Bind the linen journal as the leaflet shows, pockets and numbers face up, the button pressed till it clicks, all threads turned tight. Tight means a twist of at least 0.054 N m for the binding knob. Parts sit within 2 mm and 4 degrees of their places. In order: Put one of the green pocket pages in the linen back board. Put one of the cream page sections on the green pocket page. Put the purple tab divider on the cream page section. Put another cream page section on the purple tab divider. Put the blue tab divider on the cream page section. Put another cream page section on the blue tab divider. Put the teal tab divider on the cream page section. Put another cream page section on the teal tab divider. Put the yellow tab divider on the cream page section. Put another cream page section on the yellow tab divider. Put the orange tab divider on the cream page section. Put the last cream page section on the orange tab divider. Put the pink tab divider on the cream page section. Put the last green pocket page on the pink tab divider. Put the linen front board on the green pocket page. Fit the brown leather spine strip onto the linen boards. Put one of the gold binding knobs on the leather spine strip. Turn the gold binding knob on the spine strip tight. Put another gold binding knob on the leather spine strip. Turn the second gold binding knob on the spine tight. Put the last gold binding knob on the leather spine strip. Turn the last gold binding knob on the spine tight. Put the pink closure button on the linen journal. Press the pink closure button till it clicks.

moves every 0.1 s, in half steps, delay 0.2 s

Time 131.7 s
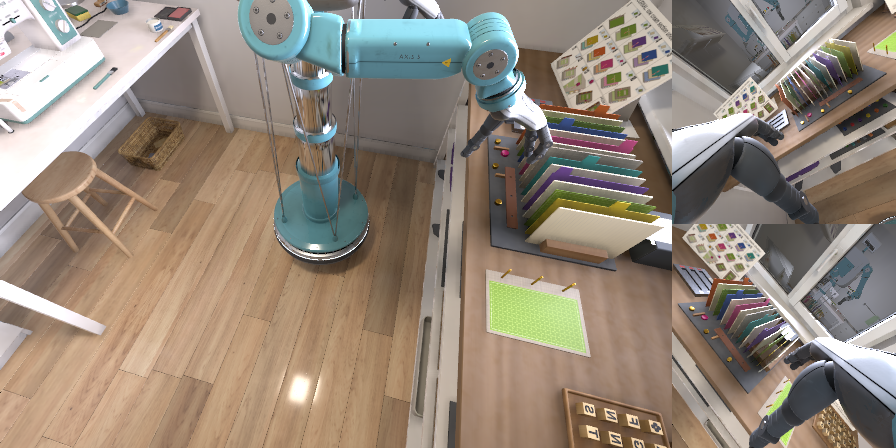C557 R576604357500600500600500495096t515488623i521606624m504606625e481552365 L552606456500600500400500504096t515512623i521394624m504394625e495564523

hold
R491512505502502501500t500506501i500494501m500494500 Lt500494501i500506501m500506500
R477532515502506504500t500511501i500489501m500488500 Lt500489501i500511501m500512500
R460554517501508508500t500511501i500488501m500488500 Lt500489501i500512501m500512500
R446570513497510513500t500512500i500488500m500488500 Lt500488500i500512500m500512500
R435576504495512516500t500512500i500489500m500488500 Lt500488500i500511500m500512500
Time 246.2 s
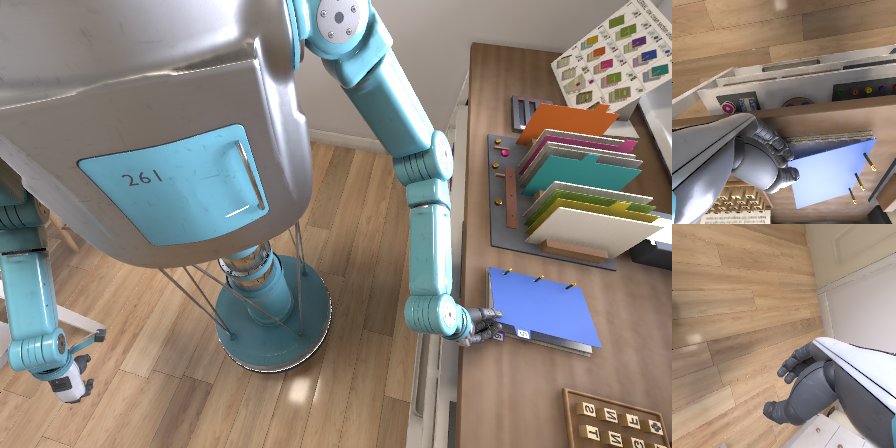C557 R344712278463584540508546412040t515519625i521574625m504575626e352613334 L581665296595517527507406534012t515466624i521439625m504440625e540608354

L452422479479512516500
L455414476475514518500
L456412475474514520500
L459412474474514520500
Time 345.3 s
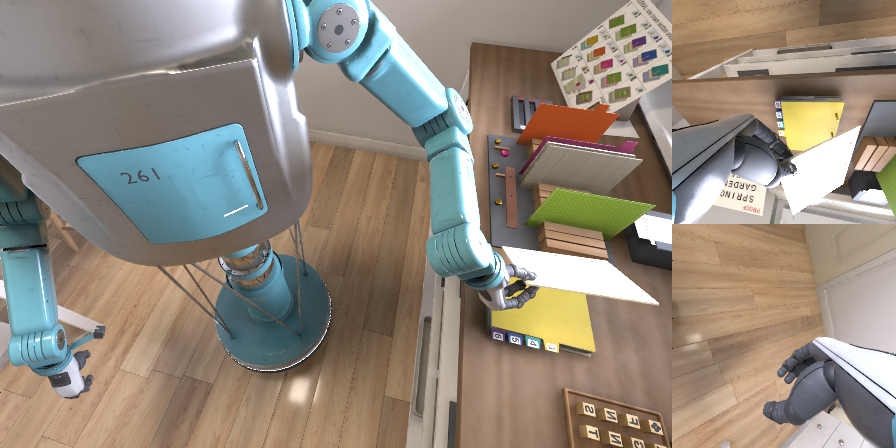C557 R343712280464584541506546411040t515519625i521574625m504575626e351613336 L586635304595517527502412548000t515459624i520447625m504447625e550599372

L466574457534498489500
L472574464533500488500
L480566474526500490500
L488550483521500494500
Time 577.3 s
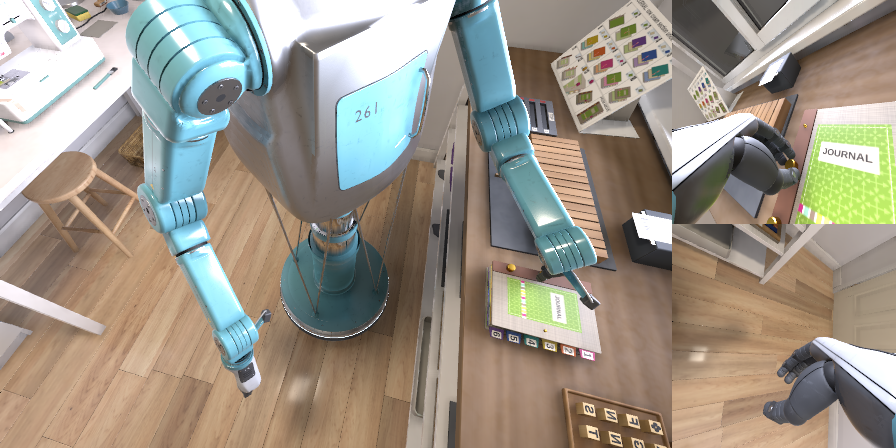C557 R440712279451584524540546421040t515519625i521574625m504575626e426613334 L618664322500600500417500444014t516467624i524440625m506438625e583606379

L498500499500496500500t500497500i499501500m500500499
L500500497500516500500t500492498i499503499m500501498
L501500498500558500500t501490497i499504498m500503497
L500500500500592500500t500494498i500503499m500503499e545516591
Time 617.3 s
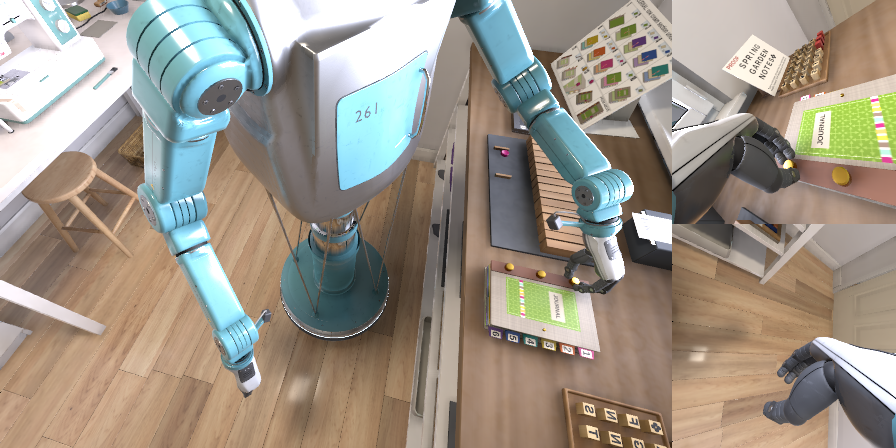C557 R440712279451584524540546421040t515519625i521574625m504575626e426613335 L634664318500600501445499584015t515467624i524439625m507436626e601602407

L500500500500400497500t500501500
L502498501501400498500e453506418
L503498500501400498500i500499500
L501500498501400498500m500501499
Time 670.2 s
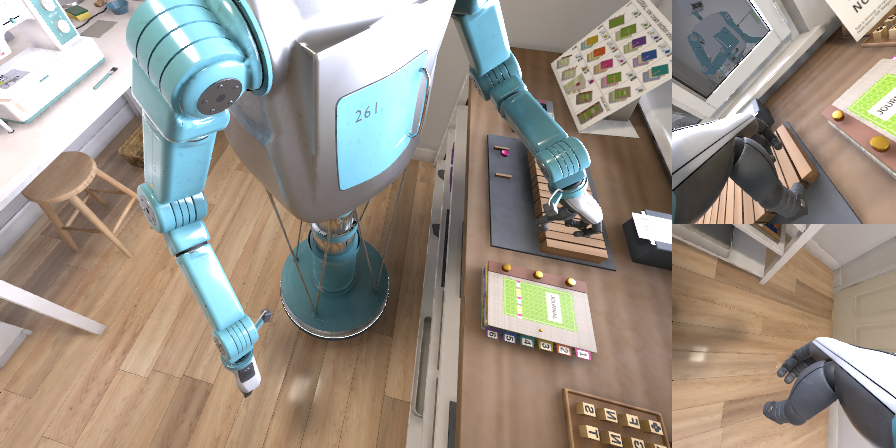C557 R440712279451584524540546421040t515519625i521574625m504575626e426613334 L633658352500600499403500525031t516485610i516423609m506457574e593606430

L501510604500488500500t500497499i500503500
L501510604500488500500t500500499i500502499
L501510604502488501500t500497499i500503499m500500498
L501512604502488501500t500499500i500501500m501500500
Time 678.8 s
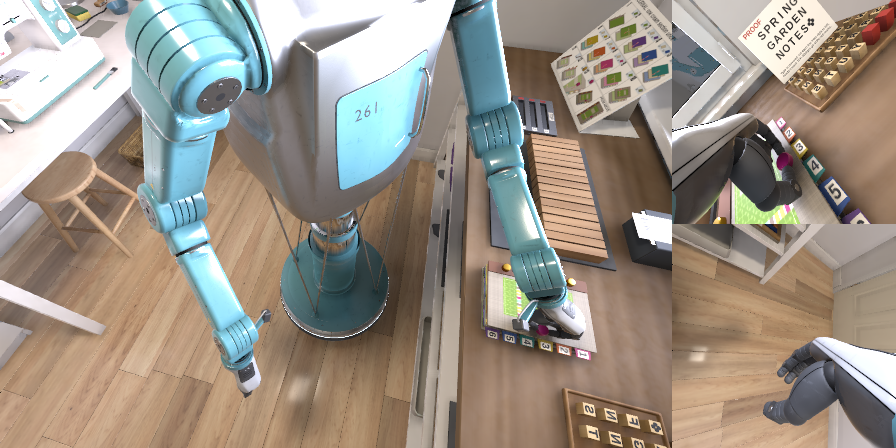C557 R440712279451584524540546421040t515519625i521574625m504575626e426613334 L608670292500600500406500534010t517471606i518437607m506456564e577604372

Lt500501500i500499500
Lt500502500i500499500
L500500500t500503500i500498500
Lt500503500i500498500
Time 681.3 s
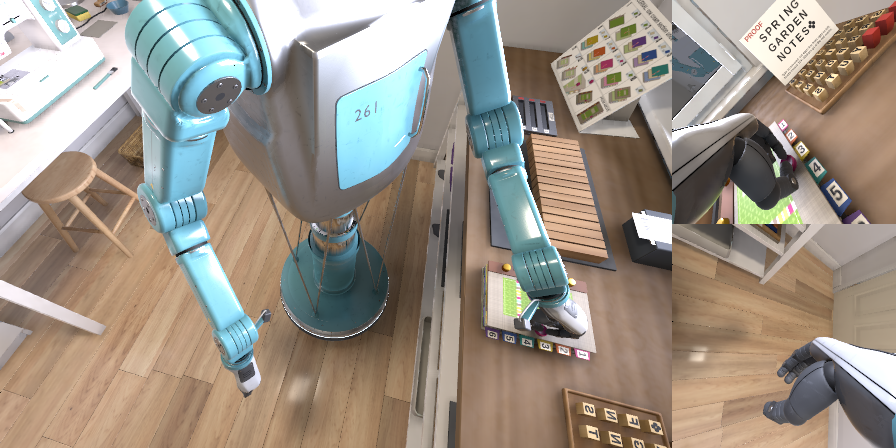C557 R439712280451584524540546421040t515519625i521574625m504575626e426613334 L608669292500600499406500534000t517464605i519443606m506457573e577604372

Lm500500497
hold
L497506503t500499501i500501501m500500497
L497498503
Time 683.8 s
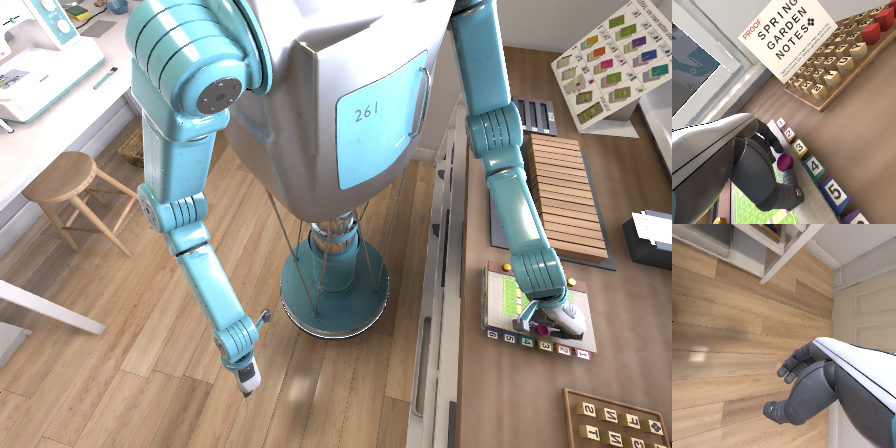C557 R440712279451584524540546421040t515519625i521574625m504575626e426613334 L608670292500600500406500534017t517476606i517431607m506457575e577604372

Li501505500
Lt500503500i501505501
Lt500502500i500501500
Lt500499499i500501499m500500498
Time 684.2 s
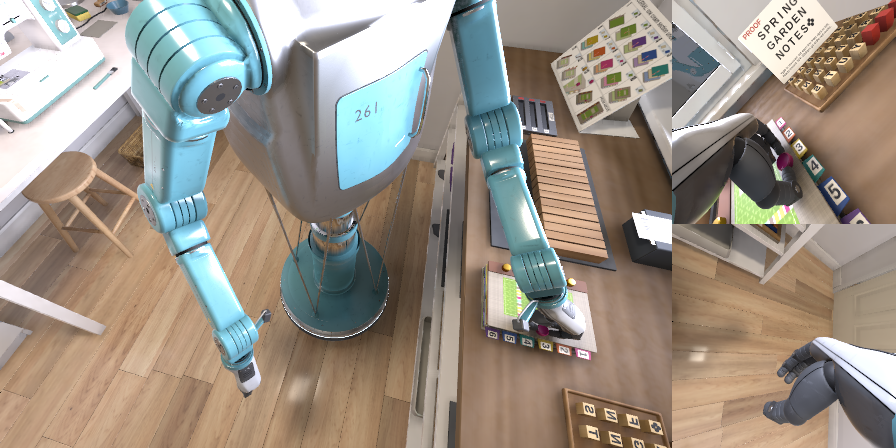C557 R440712279451584524540546421040t515519625i521574625m504575626e426613334 L608670292500600500406500534011t517472607i518436608m506457574e577604372

Lt500497498i500501498m500500497
Lt500496499i500503499m500500497
L500498500m500500497
L500496500i501504499m500500497
L500494500t501497499m500500497
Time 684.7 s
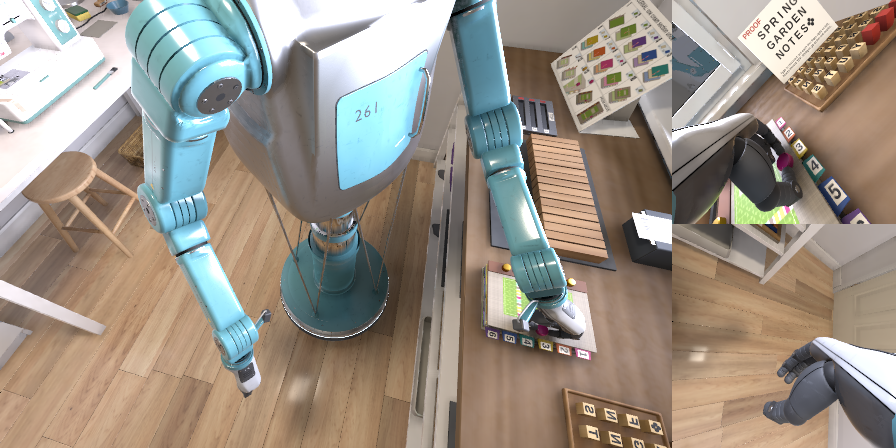C557 R440712279451584524540546421040t515519625i521574625m504575626e426613334 L608670292500600500406500534010t517472606i518437607m507457572e577604372

Lm500500497
L500498500m500500497
L500498500
Lm500499498
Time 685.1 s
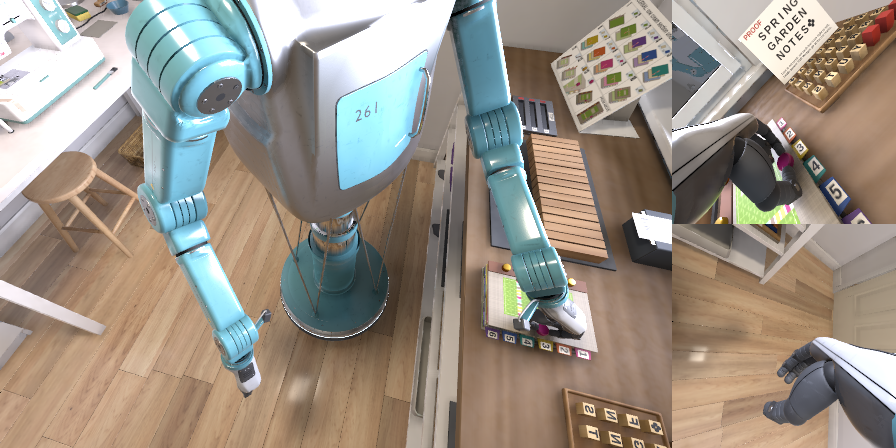C557 R440712279451584524540546421040t515519625i521574625m504575626e426613334 L608670292500600500406500534010t518471607i518437608m507457568e577604372

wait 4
L498498499
hold
hold
L500500500
L500502500
L500504500
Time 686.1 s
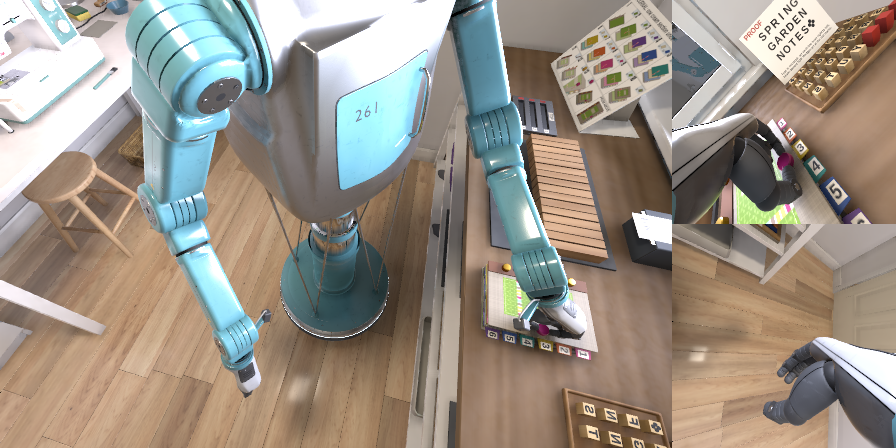C557 R440712279451584524540546421040t515519625i521574625m504575626e426613334 L608669292500600500406500534010t518471607i518437608m507456565e577604372

L500504500t499499499i500503499m500500499
Lt500499500i500501500m500500499
Lt500501500i500499500m500500501
L500500500t500502500i500499500m500500501
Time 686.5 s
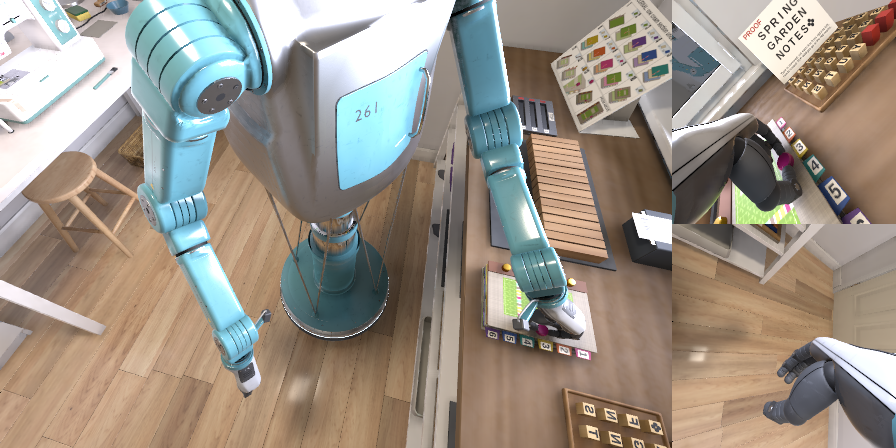C557 R440712279451584524540546421040t515519625i521574625m504575626e426613334 L608670292500600500406500534010t518471607i518437608m507455565e577604372

Lt500502500i500498500
Lt500503500i500498499
Lt499505500i499494499m500500501
Lt499506500i499493499m500501505
Li499495500m500500506
Lm500500506
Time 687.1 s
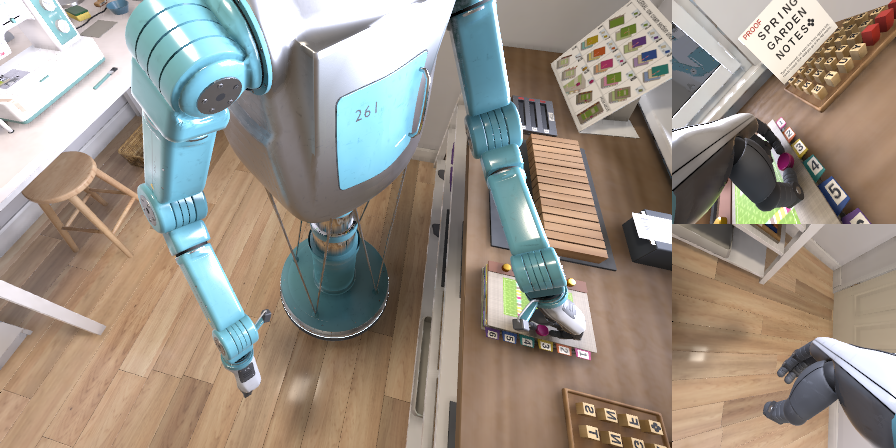C557 R440712279451584524540546421040t515519625i521574625m504575626e426613334 L608670292500600500406500534016t517475607i518433607m507456566e577604372

L500498500t500500499m500500504
L497484500
L496466502
L485446506
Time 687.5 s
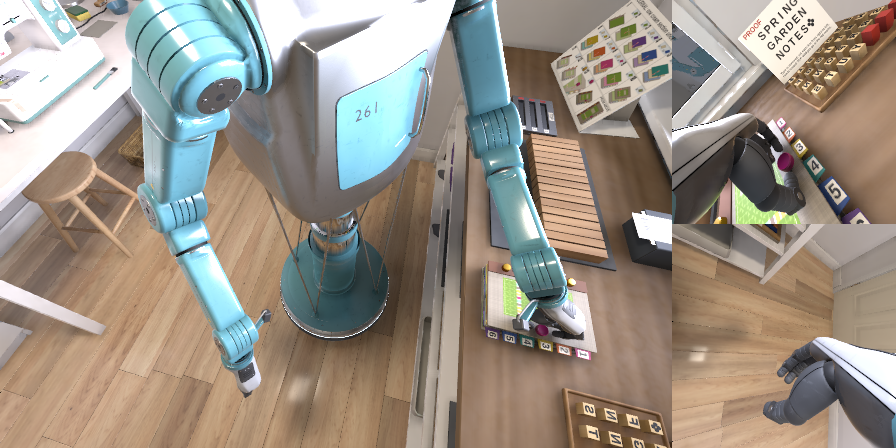C557 R440712279451584524540546421040t515519625i521574625m504575626e426613334 L608670292500600500406500534022t517479607i517428607m507456573e577604372

L475430508
L468418510m500500501e513506516
L469416513
L473430511
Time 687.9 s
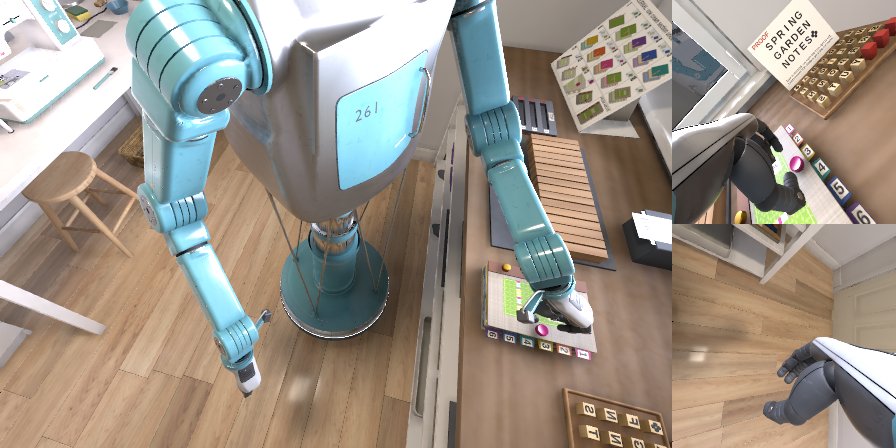C557 R440712279451584524540546421040t515519625i521574625m504575626e426613334 L604657293500600499406500534022t517479606i517428607m507456574e579606377

L480450509
L489474504
hold
hold
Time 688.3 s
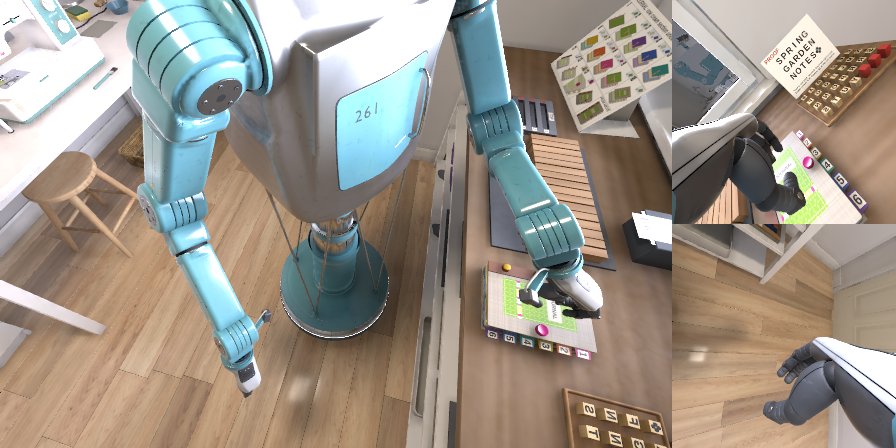C557 R440712279451584524540546421040t515519625i521574625m504575626e426613335 L599643296500600499406500534022t517479606i517428607m507456574e580607377

L500500500
hold
hold
hold
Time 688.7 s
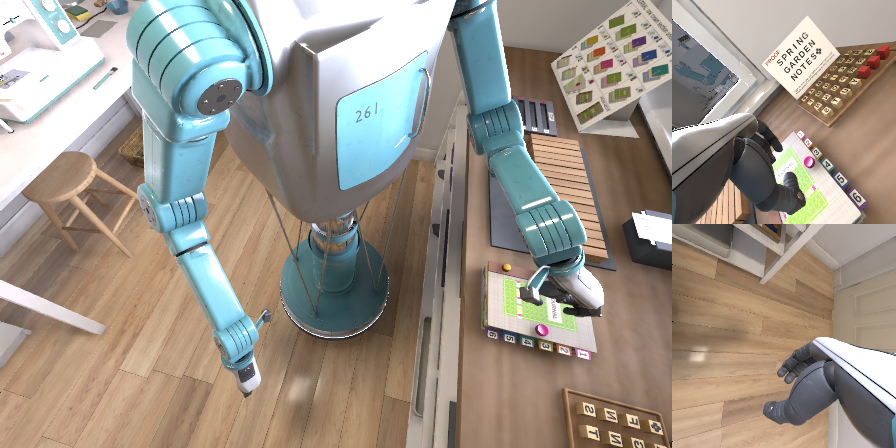C557 R440712279451584524540546421040t515519625i521574625m504575626e426613335 L599643296500600500406500534022t517479606i517428607m507456574e580606377

hold
hold
hold
hold
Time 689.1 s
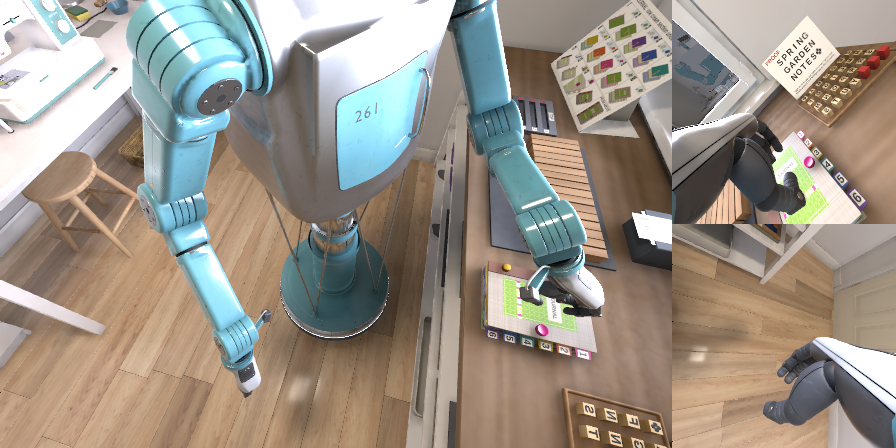C557 R440712279451584524540546421040t515519625i521574625m504575626e426613335 L599643296500600500406500534022t517479606i517428607m507456574e580606377

hold
hold
hold
hold
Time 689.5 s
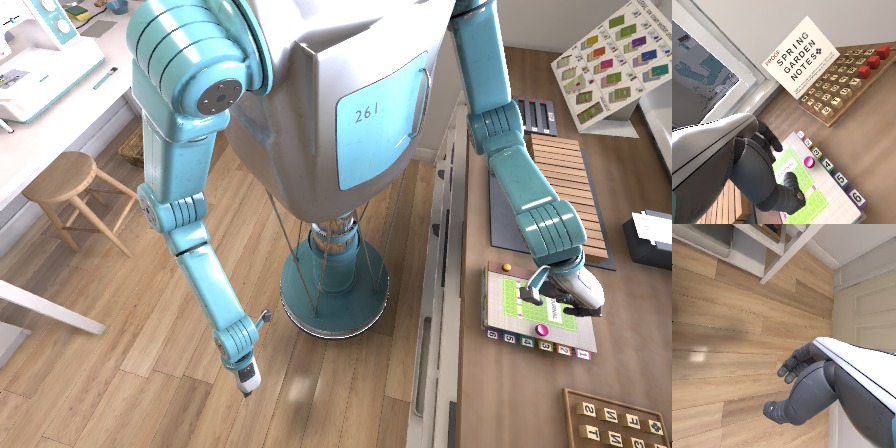C557 R440712279451584524540546421040t515519625i521574625m504575626e426613335 L599643296500600500406500534022t517479606i517428607m507456574e580606377

done
